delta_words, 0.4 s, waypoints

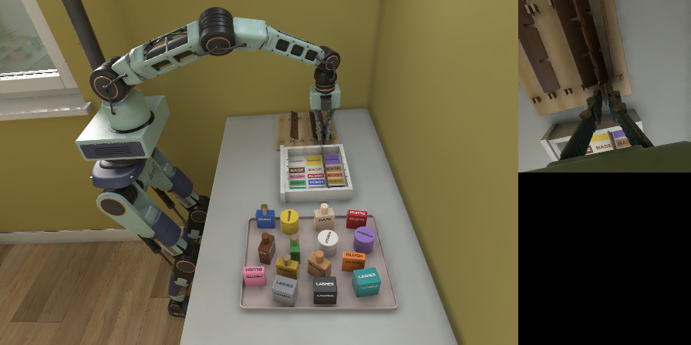R 161 723 1021, 0 100 0, 100 0 -4, 13. Base. Camera 1589, -6 65 76, 100 10 0

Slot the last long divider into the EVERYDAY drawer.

R right 1 away 4 B500500500
